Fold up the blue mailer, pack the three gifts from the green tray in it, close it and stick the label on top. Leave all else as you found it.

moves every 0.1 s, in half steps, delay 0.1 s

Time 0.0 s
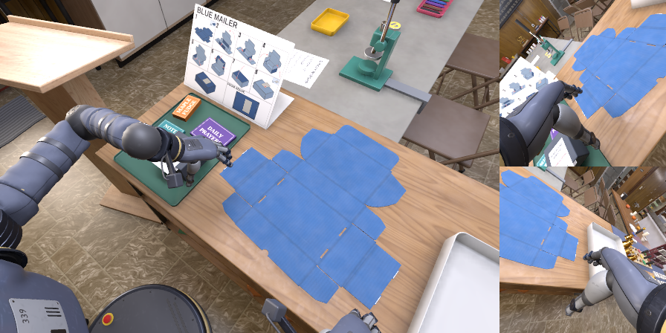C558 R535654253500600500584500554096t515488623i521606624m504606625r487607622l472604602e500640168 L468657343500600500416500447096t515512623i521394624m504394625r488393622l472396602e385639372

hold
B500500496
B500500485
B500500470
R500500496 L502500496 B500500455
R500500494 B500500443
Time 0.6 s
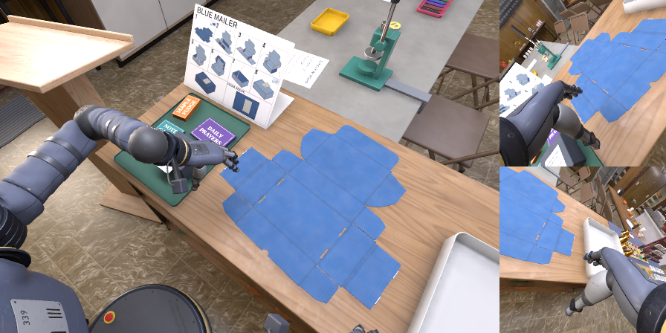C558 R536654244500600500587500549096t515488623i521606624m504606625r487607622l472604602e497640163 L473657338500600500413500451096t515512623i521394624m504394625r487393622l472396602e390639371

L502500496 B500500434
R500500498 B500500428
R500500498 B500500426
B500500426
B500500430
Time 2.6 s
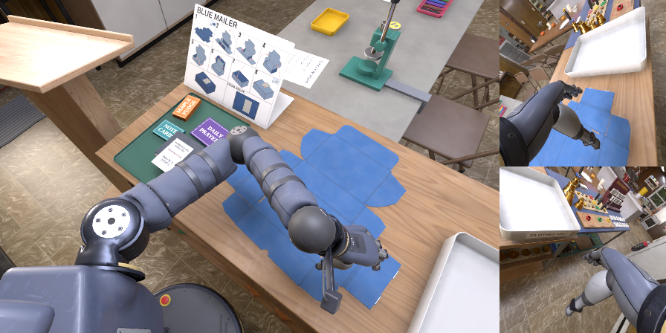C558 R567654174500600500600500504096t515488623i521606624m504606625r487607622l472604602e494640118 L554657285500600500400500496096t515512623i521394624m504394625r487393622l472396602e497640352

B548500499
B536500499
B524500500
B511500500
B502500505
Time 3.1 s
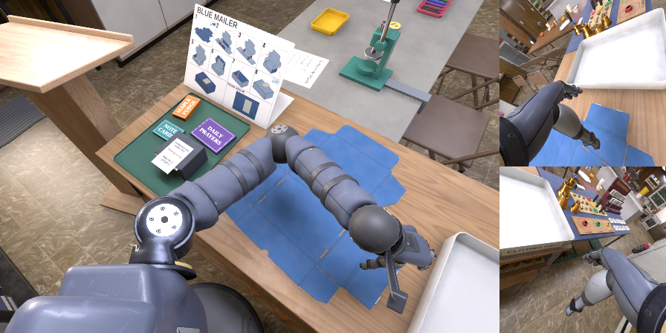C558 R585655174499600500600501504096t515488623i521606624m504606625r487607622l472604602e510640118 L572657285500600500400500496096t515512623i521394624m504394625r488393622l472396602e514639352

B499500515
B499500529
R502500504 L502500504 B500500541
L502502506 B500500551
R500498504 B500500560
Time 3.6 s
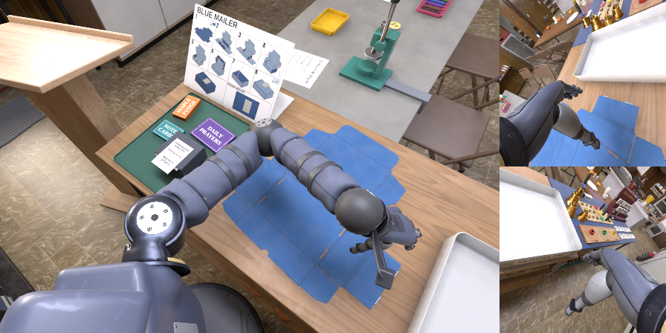C558 R589654188500600500599500513096t515488623i521606624m504606625r487607622l472604602e519640124 L566657297500600500401500487096t515512623i521394624m504394625r488393622l472396602e505639357

B500500567
R500498502 L498498502 B500500573
B500500577
B500500579
B500500579
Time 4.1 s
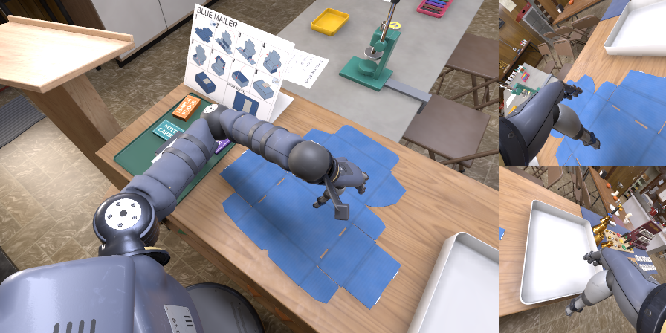C558 R597654229500600500592500538096t515488623i521606624m504606625r487607622l472604602e546640148 L546657329500600500408500462096t515512623i521394624m504394625r488393622l472396602e473639370

R498500500 B500500577
B500500573
B500500567
R500500498 B500500559
L500500498 B500500550
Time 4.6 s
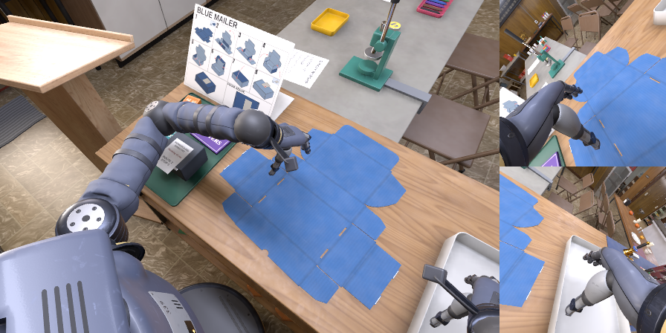C558 R593654274500600500578500563096t515488623i521606624m504606625r487607622l472604602e569640185 L515657355500600500422500437096t515512623i521394624m504394625r487393622l472396602e430639374

B500500540
B500500529
R502500496 L502500498 B500500516
R502500494 L504500496
hold
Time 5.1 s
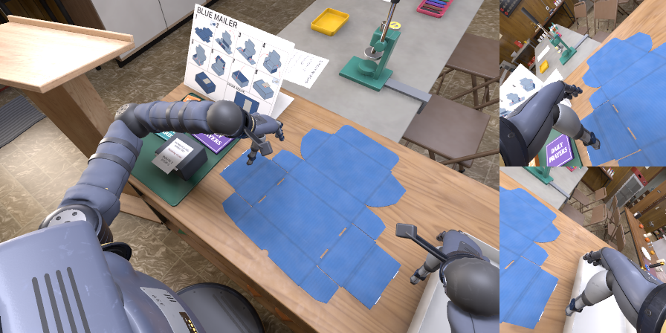C558 R589654288500600500571500570096t515488623i521606624m504606625r487607622l472604602e573640197 L504657362500600500429500430096t515512623i521394624m504394625r487393622l472396602e417640372

hold
hold
hold
R500498500 L500498500
R500490500e500490500 L500490500e500490500
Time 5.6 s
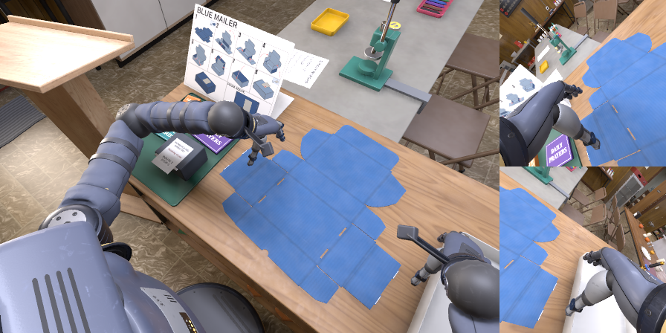C558 R590654287500600500571500570096t515488623i521606624m504606625r487607622l472604602e573640197 L505657361500600500428500430096t515512623i521394624m504394625r487393622l472396602e418640372

R500476500e500476500 L500476500e500476500
R500462500e500462500 L498462500e500462500
R498450500e500456502 L498452500e502456500
R498444500e502452504 L500446500e504452500
R500454500e500458502 L500454498e502458500
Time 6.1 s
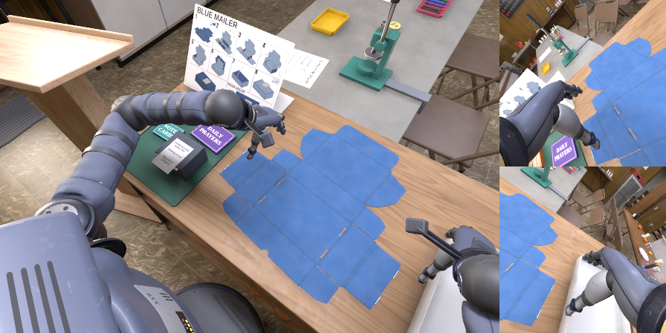C558 R589645287500600500571500570096t515488623i521606624m504606625r487607622l472604602e573632197 L505648361500600500428500430096t515512623i521394624m504394625r488393622l472396602e418632372

R502462498e500462500 L500460500e500460500
R500466500e500464498 L500464500e500462500
R500466500e500466500 L500464500e500466500
R500462500e500464500 L500462500e500464500
R500464500e500462500 L500464500e500462500
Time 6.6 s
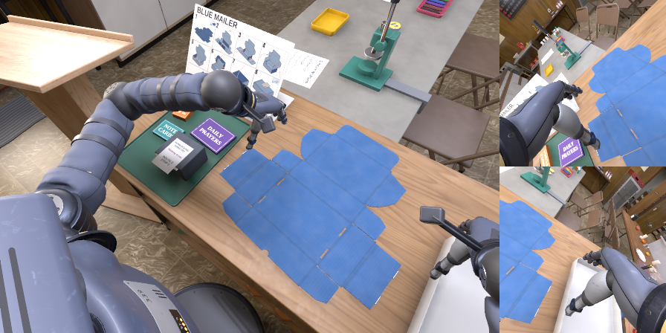C558 R590633287500600500571500570096t515488623i521606624m504606625r487607622l472604602e573620197 L505636361500600500428500430096t515512623i521394624m504394625r488393622l472396602e419620372

R500466500e500464498 L500466500e498466500
R498462500e500462500 L500462500e500462500
R498460500e500460500 L500460500e500460500
R500462500e500462500 L500462500e500462500
R500466500e500464498 L498466500e498464500
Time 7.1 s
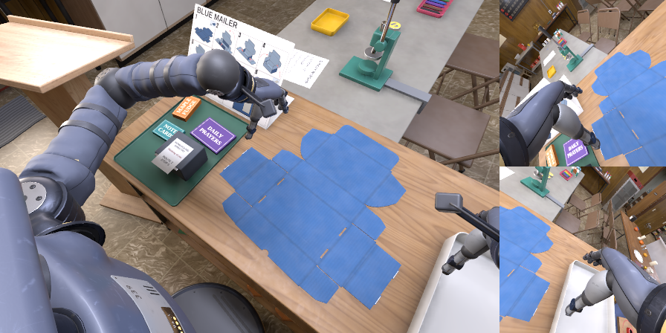C558 R590623287500600500571500570096t515488623i521606624m504606625r487607622l472604602e573610197 L505626361500600500428500430096t515512623i521394624m504394625r488393622l472396602e418610372

R500474500e498468496 L500474500e496470500
Re498482496 Le496482500
hold
hold
L500498500
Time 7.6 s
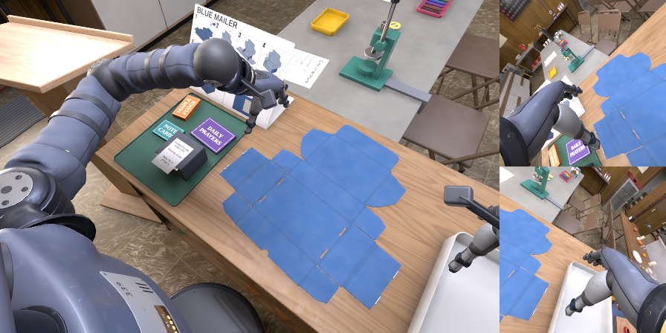C558 R590620287500600500572500570096t515488623i521606624m504606625r487607622l472604602e573606197 L505623361500600500428500430096t515512623i521394624m504394625r488393622l472396602e418605372

hold
hold
Li499500500m500505500r500501500
R500498500 Li497500500m500529496r500518501l500506503
Li496500500m501554477r501548490l503533506
Li495500500m502554460r502563461l507560489
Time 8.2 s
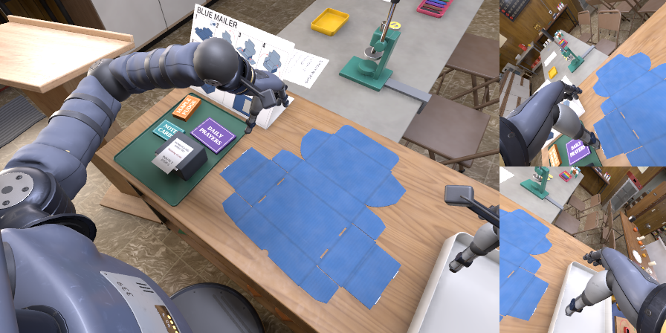C558 R590620287500600500571500570096t515488623i521606624m504606625r487607622l472604602e573605197 L505623361500600500428500430088t515512623i518394624m504423621r488413622l472405607e418605372

Lm502533455r502546449l507558461
Lm501512470r501520458l502532454
Lm500501488r501503482l501507468
Lm500501496l500499490
Lr501500498l501500498
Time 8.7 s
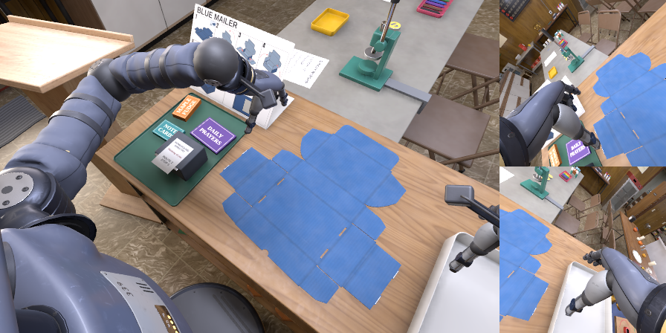C558 R590620287500600500571500570096t515488623i521606624m504606625r487607622l472604602e573605197 L505623361500600500428500430072t515512623i515395624m506456576r490460570l478461563e418605372

Lr500500496l501500497
Ri499500500m500496500 Lm500500499
Ri497500500m500476497r500484501l500495502 Ll500500498
Ri496500500m501449480r500456492l502471507
Ri495500500m502444456r502437465l506442492
Rm502464456r503451448l507441464
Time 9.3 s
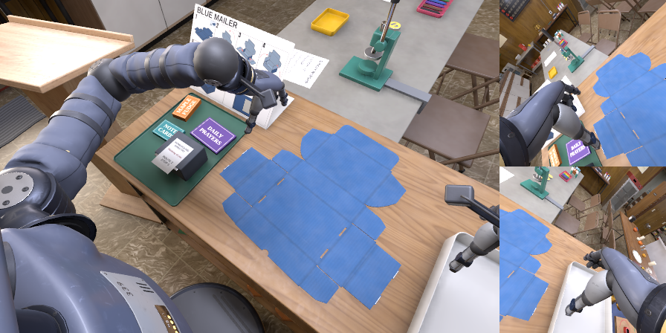C558 R590620287500600500571500570090t515488623i519606624m504581622r487589622l472596606e573605197 L505623361500600500428500430072t515512623i515395624m506456574r490460567l479461560e418605372

Rm501486472r503476456l505465455
Rr501496478l501492466
Rm500499495l500500485
Rr500501496l501500494
hold
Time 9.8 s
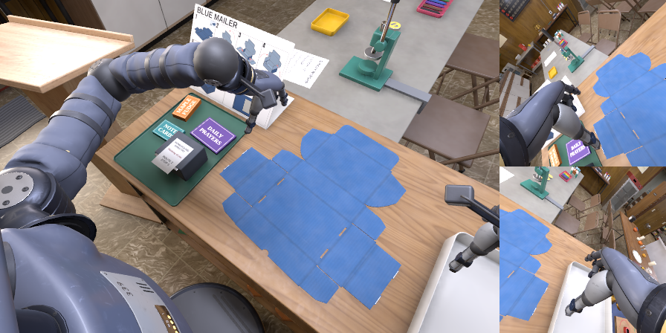C558 R590620287500600500572500570072t515488623i515605624m506544577r490540569l478539562e573605197 L505623361500600500428500430072t515512623i515395624m506456574r490460566l478461560e418605372

Rr500500498l500500499
Rm500500499r500500499
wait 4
R496500502
R492504506504498504500
R485508513506494508500
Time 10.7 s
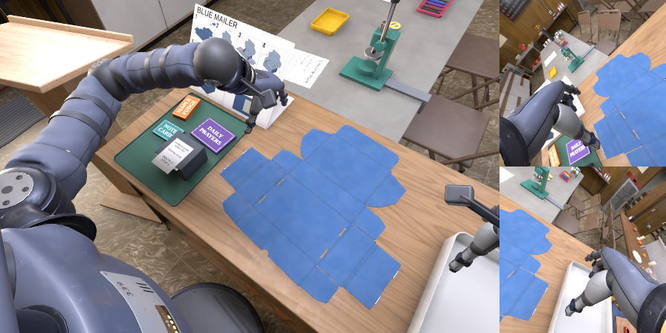C558 R589620287500600500572500570072t515488623i515605624m506544574r490540566l479539560e573605197 L505623361500600500428500430072t515512623i515395624m506456574r490460566l478461560e418605372

R479510519509492514500
R471510525513492519500
R463512528515490523500
R456512532519488527500
R450508538523488531500e496518496
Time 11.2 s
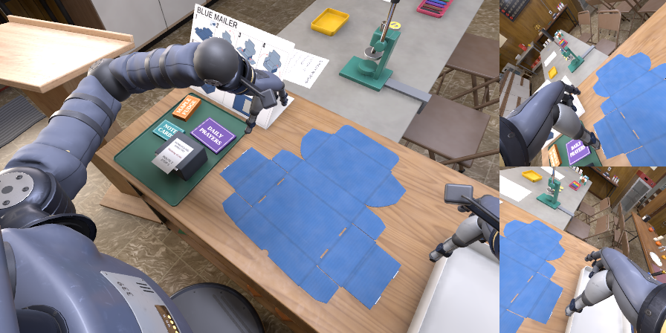C558 R582623293486599508566503575072t515488623i515605624m506544574r490540566l479539560e572609197 L505623361500600500428500430072t515512623i515395624m506456574r490460566l478461560e418605372

R444504539524488535500e496518498
R438498541528490541500e494524498
R436490541532490548500e494526500
R438480539533492554500e492530498
R442470537535496558500e490536498
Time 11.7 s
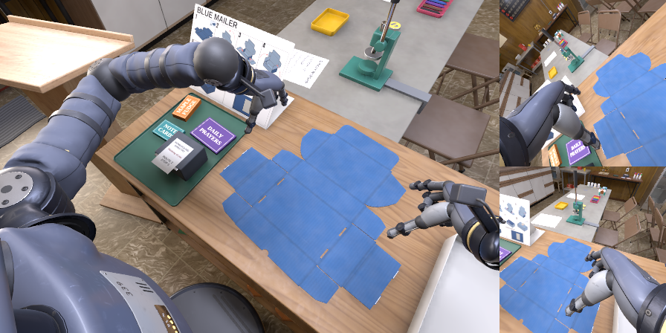C558 R564622305447580529555507583072t515488623i515605624m506544574r490540566l479539560e571616197 L505623361500600500428500430072t515512623i515395624m506456574r490460566l478461560e418605372

R450458534537500564500e488538497
R463450530539504570500e486540495
R477446527538508578500e482546493
R495454526536514586500e478554497
R513476525531518596500e470566499
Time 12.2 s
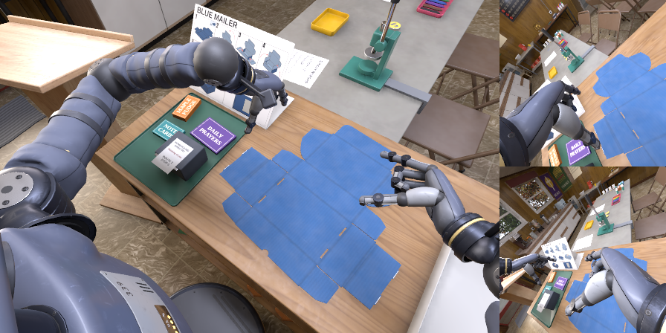C558 R552607314415520549552514585072t515488623i515605624m506544574r490540566l479539560e567627196 L505623361500600500428500430072t515512623i515395624m506456574r490460566l478461560e418605372

R527512523523520599500e460576498
R533550522513522599500e452582498
R537580518505526598500e442584495
R544606510501528600500e434584491
R548630498497532602500e425580486
